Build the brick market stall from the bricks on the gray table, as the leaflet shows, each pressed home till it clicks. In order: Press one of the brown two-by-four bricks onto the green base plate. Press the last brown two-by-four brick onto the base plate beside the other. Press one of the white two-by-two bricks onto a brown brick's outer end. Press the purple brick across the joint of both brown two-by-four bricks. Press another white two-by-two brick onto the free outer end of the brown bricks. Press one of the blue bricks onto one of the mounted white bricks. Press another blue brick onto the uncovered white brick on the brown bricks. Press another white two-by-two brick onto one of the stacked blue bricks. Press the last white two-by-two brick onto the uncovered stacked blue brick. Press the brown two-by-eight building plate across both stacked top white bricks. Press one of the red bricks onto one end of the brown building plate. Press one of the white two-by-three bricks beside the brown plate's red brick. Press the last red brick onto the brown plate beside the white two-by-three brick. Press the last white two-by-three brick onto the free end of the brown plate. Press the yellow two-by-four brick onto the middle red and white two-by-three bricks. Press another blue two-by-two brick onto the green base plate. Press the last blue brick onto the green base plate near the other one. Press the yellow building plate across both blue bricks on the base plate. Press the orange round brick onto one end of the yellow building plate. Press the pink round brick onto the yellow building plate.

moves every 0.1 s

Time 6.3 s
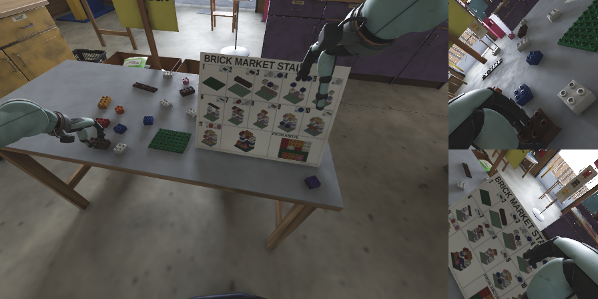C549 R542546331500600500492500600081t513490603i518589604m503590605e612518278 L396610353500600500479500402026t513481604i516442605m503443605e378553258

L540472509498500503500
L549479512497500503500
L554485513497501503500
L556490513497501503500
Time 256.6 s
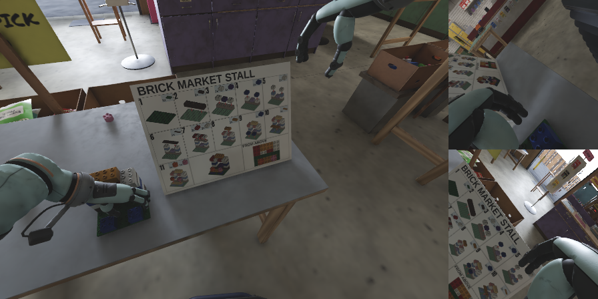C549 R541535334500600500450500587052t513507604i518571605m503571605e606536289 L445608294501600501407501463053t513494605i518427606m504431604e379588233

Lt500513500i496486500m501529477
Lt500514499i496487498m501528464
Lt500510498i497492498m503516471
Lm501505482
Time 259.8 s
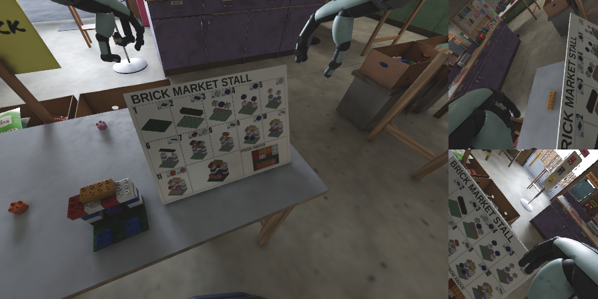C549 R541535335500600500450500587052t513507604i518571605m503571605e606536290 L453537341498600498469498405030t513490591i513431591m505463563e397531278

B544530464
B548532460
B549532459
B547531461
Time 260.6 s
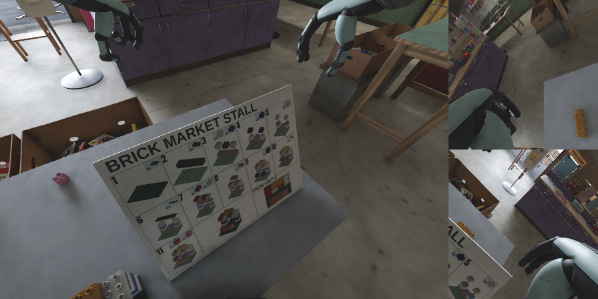C550 R541535333501600500450501587052t513507604i518571605m503571605e608535287 L454538340499600498469497405030t513490591i513431591m505463563e398530278

hold
hold
hold
hold
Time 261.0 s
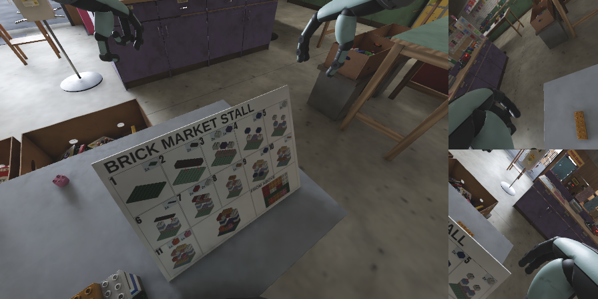C549 R541535334500600500450500587052t513507604i518571605m503571605e606535290 L454537340499600498469498405030t513490591i513431591m505463563e396530280

hold
hold
hold
hold
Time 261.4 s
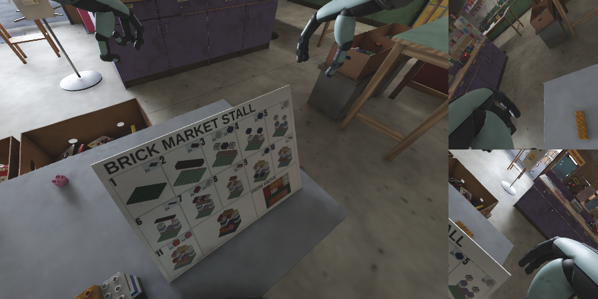C549 R541535334500600500450500587052t513507604i518571605m503571605e607535289 L454537340499600498469498405030t513490591i513431591m505463563e397530279

hold
hold
L510498509500496500500
L520500520499492500500
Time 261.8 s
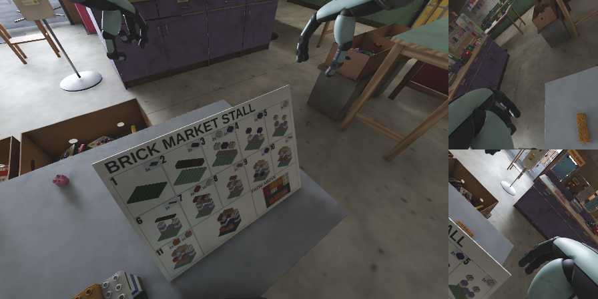C549 R541535334500600500450500587052t513507604i518571605m503571605e607536289 L457537344499600497473497404030t513490591i513431591m505463563e400530281

L526514525499484500500
L528531526500476500500
L523545522500473500500
L516553517500474500500
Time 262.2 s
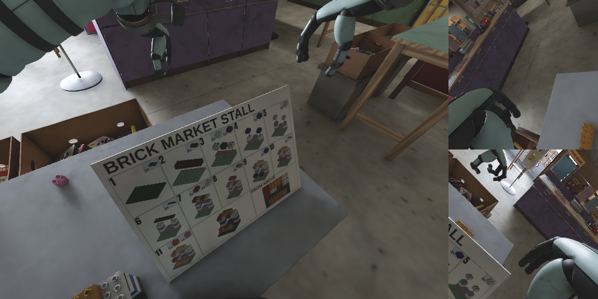C549 R541535334500600500450500587052t513507604i518571605m503571605e606535289 L467553354500600495507495400030t513490591i513431591m505463563e411531289

L511556513501476500500
L508558510501478500500
L506559508501481500500
L505560507501484500500
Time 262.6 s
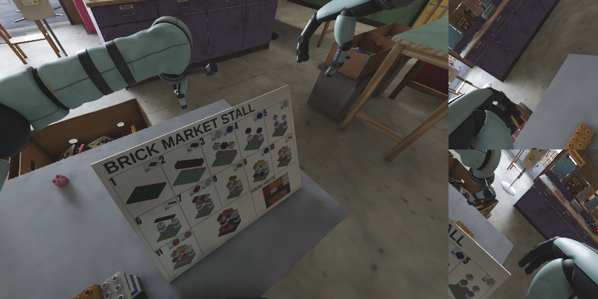C549 R541535334500600500450500587052t513507604i518571605m503571605e606535289 L471580360501600495538495407030t513490591i513431591m505463563e419541293

L504560505500487500500
L502558504500489499500
L500553503501492499500
L500546502501495500500
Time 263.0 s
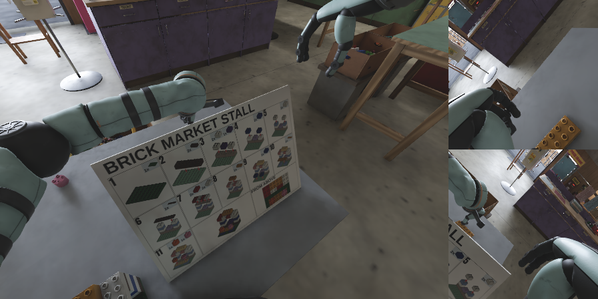C549 R541535334500600500450500587052t513507604i518571605m503571605e606535289 L472605362503600495551494414030t513490591i513431591m505463563e425554294

L500536500
L499525500
L499513499
L499503498
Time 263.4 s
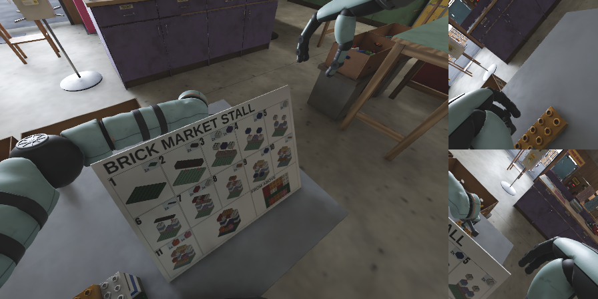C549 R541535334500600500450500587052t513507604i518571605m503571605e606535289 L472615362503600495552494415030t513490591i513431591m505463563e428560293

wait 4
L499498499
L498498499
hold
hold
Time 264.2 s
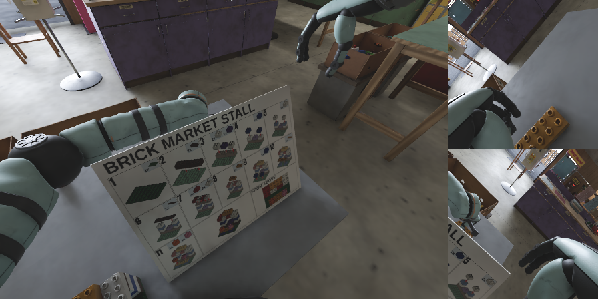C549 R541535334500600500450500587052t513507604i518571605m503571605e606535289 L472615362503600495552495415030t513490591i513431591m505463563e427560293

hold
L500505499500499500500
L500512499
L500511498
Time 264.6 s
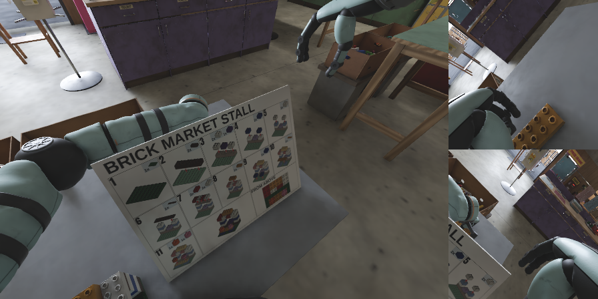C549 R541535334500600500450500587052t513507604i518571605m503571605e606535289 L472618363503600495553494415030t513490591i513431591m505463563e428562293

L500507498
L500505498
L499503499
L499501499
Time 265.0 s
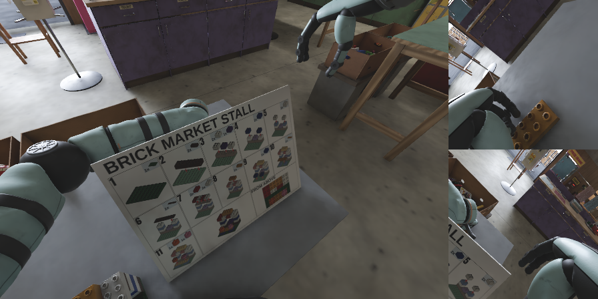C549 R541535334500600500450500587052t513507604i518571605m503571605e606535289 L472621363503600495553494415030t513490591i513432591m505463563e429564293

hold
Li499499501
hold
Lt500498500i500502501
Lt500495500i500505501
hold
Lt501495500i501505500
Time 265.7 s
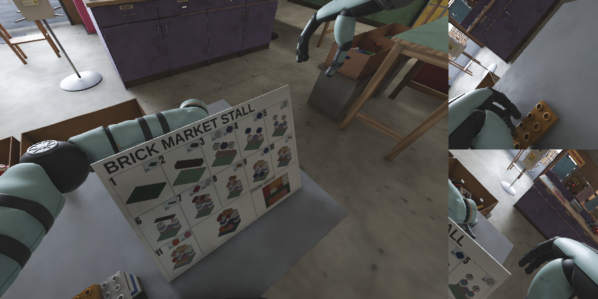C549 R541535334500600500450500587052t513507604i518571605m503571605e606536289 L472621363502600495553495415025t513486591i513435591m505463563e429564293

Li501505500
Li501505500
Li500505500
Lt500499499i500505500
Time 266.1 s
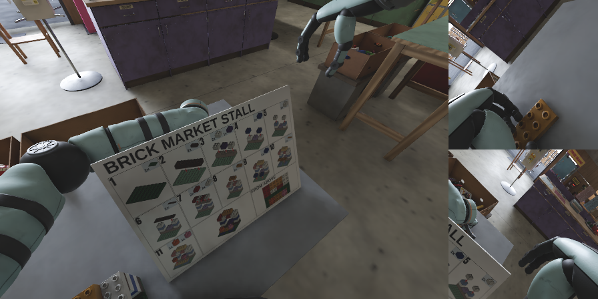C549 R541535334500600500450500587052t513507604i518571605m503571605e606536289 L472621363503600495553495415019t514483591i514440591m505463563e429564293

Lt500498500i500505501
Lt500499500i500501500
Lt500497499i500502499m500500498
Lm500500497
Lt501495499i501505499
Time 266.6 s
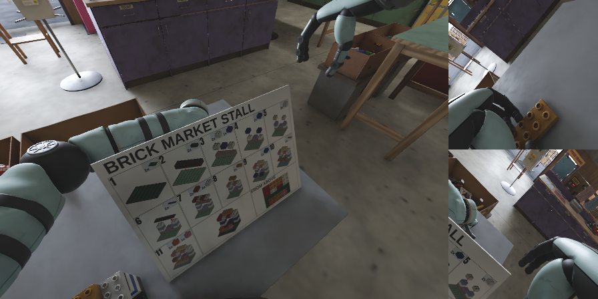C549 R541535334500600500450500587052t513507604i518571605m503571605e606536289 L472621362503600495553494415017t514482590i514442591m505463560e429564293

Lt500496499m500500497
hold
Lm500500497
hold
hold
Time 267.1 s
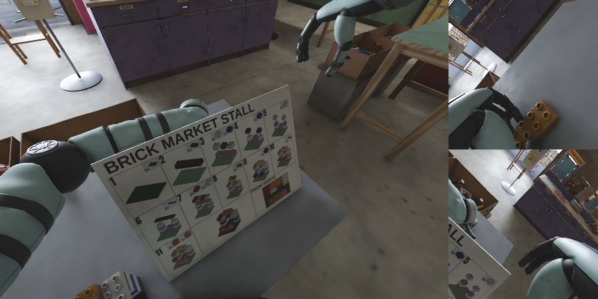C549 R541535334500600500450500587052t513507604i518571605m503571605e606536289 L472621363503600495553495415016t514481591i514442592m505463557e429564293

L499497499m500500498
L499494499
L499491499
L499487498
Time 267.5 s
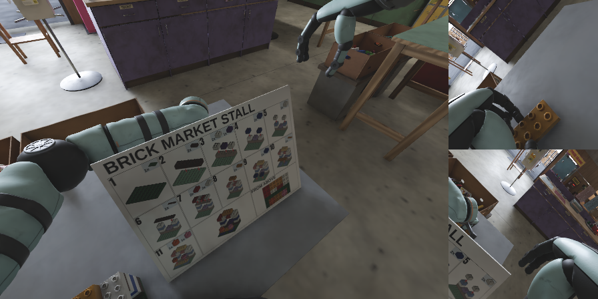C549 R541535334500600500450500587052t513507604i518571605m503571605e606535289 L472618362503600495553495415016t514481591i514442592m505463555e428563293

L499479498
L498469499
L496457500501500500500
L495447501501501500500
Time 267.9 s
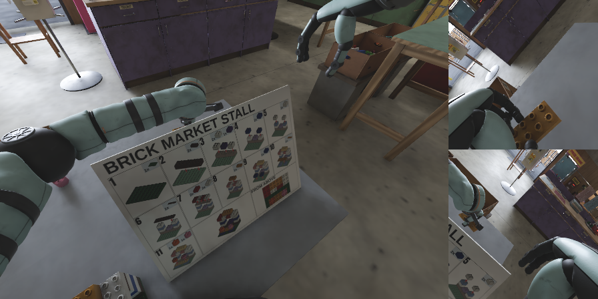C549 R541535334500600500450500587052t513507604i518571605m503571605e606535289 L471603363503600496552496415016t514481591i514442592m505463555e426557294

L493442504501503500500
L492442505501505500500
L493443506502511500500
L495447507503517500500
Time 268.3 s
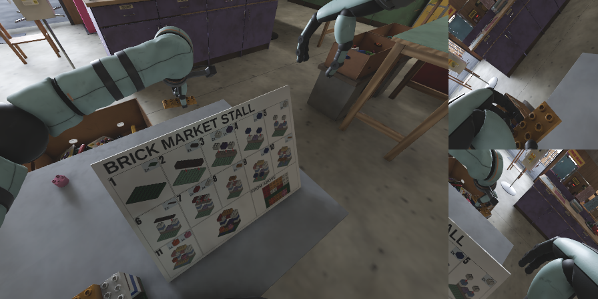C549 R541535334500600500450500587052t513507604i518571605m503571605e606535289 L468578366502600499540498409016t514481591i514442592m505463555e422545294

L501461503503522500500
L507477499503524500500
L510489497503522499500
L510496495502517499500
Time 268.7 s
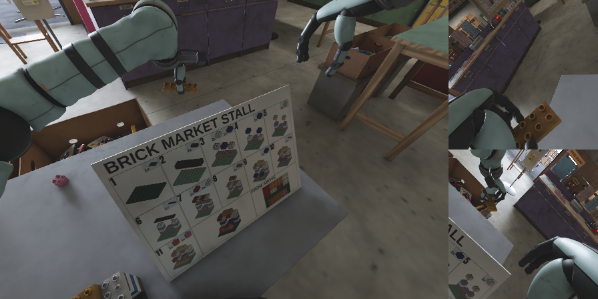C549 R541535334500600500450500587052t513507604i518571605m503571605e606535289 L471570366503600502508502400016t514481591i514442592m505463555e418543292

L506498496501510499500
Le500499500
hold
hold
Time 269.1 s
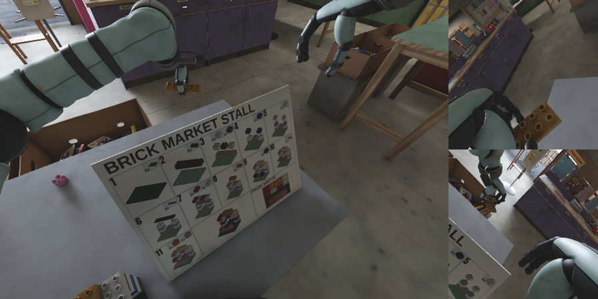C549 R541535334500600500450500587052t513507604i518571605m503571605e606536289 L473569366503600502502502400016t514481591i514442592m505463555e417543292

hold
B497499506
B493497516
B488495527
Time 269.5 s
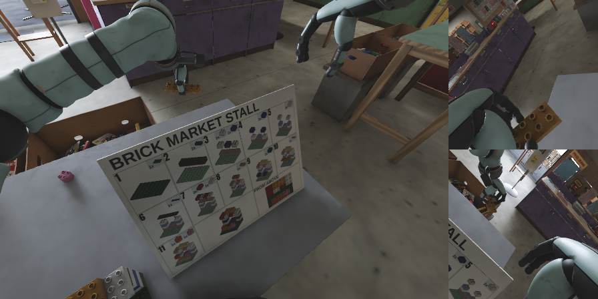C550 R541535334500600500450500587052t513507604i518571605m503571605e607535288 L473570365504600502502502400016t514481591i514442592m505463555e418543293

B482493538
B478491548
B475489557
B471488564
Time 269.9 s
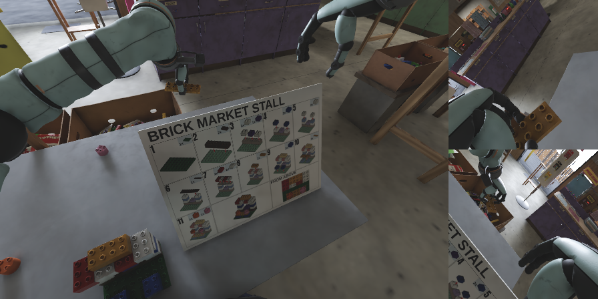C549 R541535334500600500450500587052t513507604i518571605m503571605e608535288 L473569366504600502502502400016t514481591i514442592m505463555e419543296

B468487569
B467486573
B466485576
B466484576
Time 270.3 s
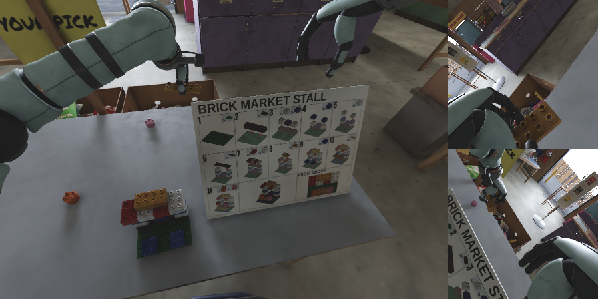C549 R541535334500600500450500587052t513507604i518571605m503571605e609535288 L473569366504600502502502400016t514481591i514442592m505463555e419543296

B466485575
B468486572
B470487567
B472488561
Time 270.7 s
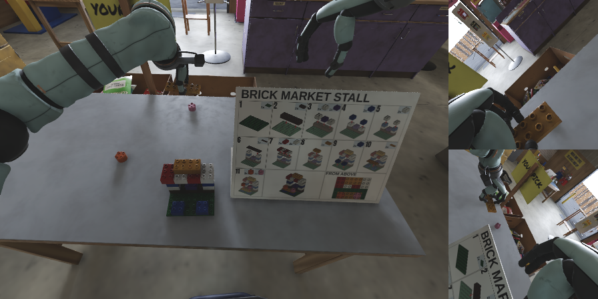C549 R541535334500600500450500587052t513507604i518571605m503571605e608536288 L473569366504600502502502400016t514481591i514442592m505463555e419543296

Lt501497499i501505497m500499499 B476490553
B480492544
B485493534
B490495523
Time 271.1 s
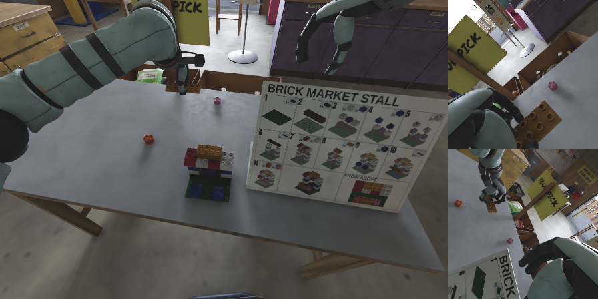C549 R541535334500600500450500587052t513507604i518571605m503571605e606536290 L473569366504600503502502400017t515482591i515442591m505462554e417543293

B495498511
hold
hold
hold
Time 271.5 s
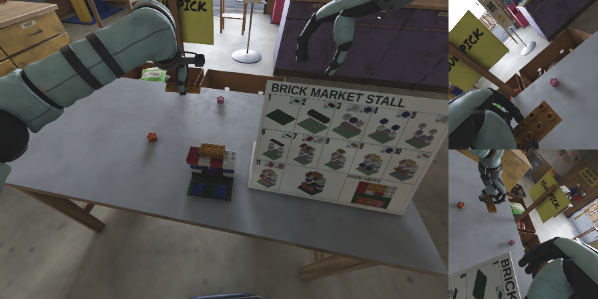C549 R541535334500600500450500587052t513507604i518571605m503571605e606536289 L473570366504600502502502400017t515482591i515442591m505462554e417543292

hold
L501497496
L507494487501501500500
L515492476502502499500
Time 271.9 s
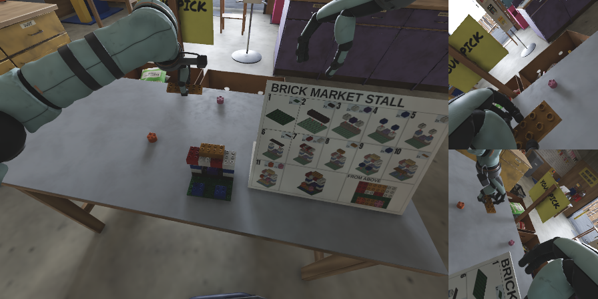C549 R541535334500600500450500587052t513507604i518571605m503571605e606536289 L474569364504600503502503400017t515482591i515442591m505462554e417542292

L519494463502503499500
L519498451501503499500
L516505444501503499500
L512512442501504499500
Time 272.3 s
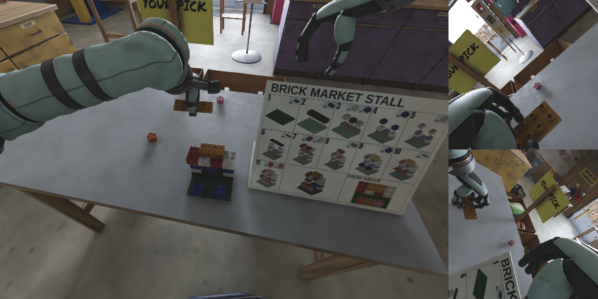C549 R541535334500600500450500587052t513507604i518571605m503571605e606536289 L483569344505600507497507400017t515482591i515442591m505462554e411541290

L509519442500504499500
L507524444500504499500
L506529447500504500500
L506534451500503500500
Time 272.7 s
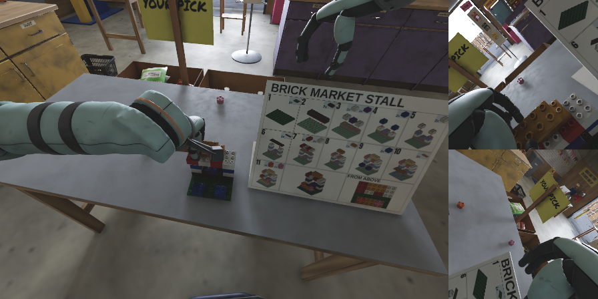C549 R541535334500600500450500587052t513507604i518571605m503571605e606536289 L487581318507599509491510401017t515482591i515442591m505462554e407544288

L506541457499503500500
L507545464499503500500
L508545475500502499500
L508541487500502499500
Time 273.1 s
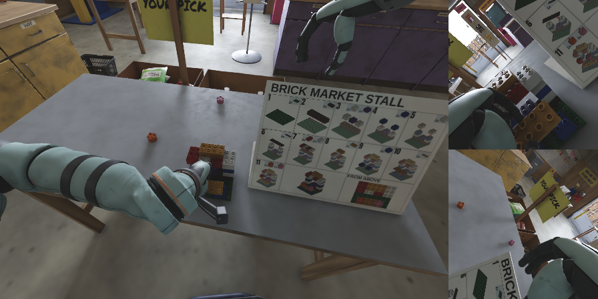C549 R541535334500600500450500587052t513507604i518571605m503571605e606536289 L491601305508599509487510401017t515482591i515442591m505462554e410557288

L507533495
L506523500
L503511500
hold
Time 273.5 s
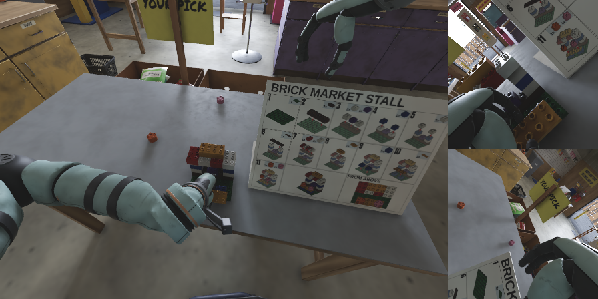C549 R541535334500600500450500587052t513507604i518571605m503571605e606536289 L493610305508599509487510401017t515482591i515442591m505462554e412566287

L500499499
hold
L499498499501500500500
L499499501503500500500
L500501503505499501500
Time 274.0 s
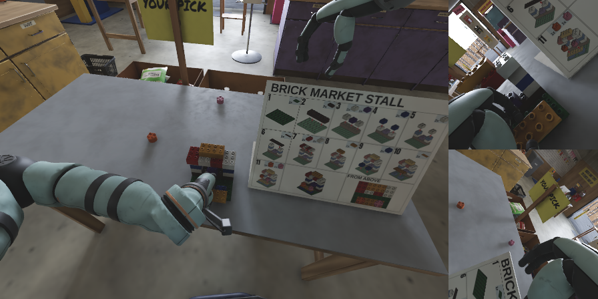C549 R541535334500600500450500587052t513507604i518571605m503571605e606536289 L493611305508599511487512402017t515482592i515442591m505462554e412566287

L500501504506499501500
L500501504507500501500
L499501504507500501500
L499500504506499501500
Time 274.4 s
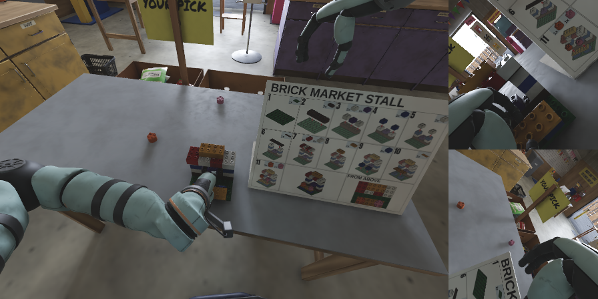C549 R541535334500600500450500587052t513507604i518571605m503571605e606536289 L492612308506598521487522403017t515482592i515442591m505462554e413569286

L500501504504500500500
L500501505
L500500504500499501500
L501499503499499503500t499496498i500504499
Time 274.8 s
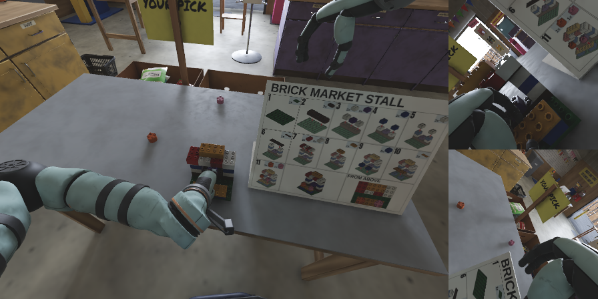C549 R541535334500600500450500587052t513507604i518571605m503571605e606536289 L493612311504597523488523404017t515482591i515442591m505462554e413570287

L501499502499499505500
L500499502500498506500
L500500501500498506500
L499500501500499506500
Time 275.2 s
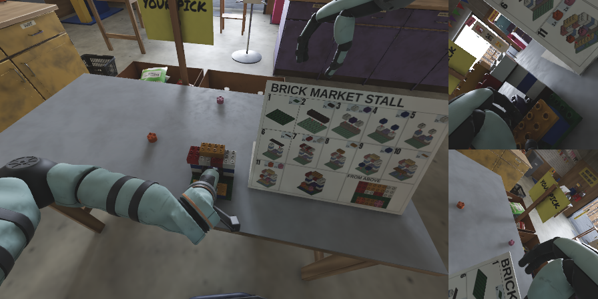C549 R541535334500600500450500587052t513507604i518571605m503571605e606536289 L493613312495597522488522403017t514481591i514442591m505462554e417569288

L498499501500499504500
L498499500499499502500
L498499500498500501500
L497499500498500500500
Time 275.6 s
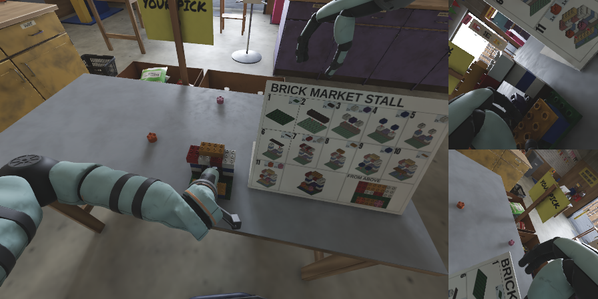C549 R541535334500600500450500587052t513507604i518571605m503571605e606536289 L492613312492598520488519403017t514481591i514442591m505462554e418569289

L498500500498500499500
L499500499
hold
hold
Lt500499499i501503499
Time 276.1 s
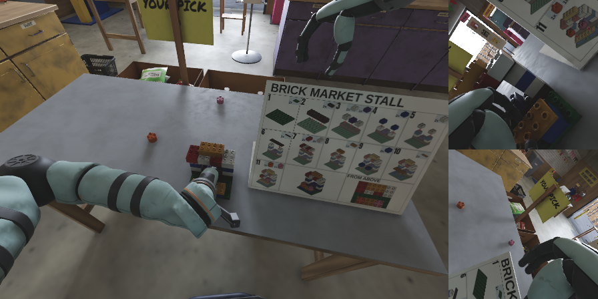C549 R541535334500600500450500587052t513507604i518571605m503571605e606536289 L492613312493598519488518402017t514481591i514441591m505462554e417568289

Lt500500501i500501500
Lt500501500i500499500
Lt500502500i500498500
Lt500503500i500497500
hold
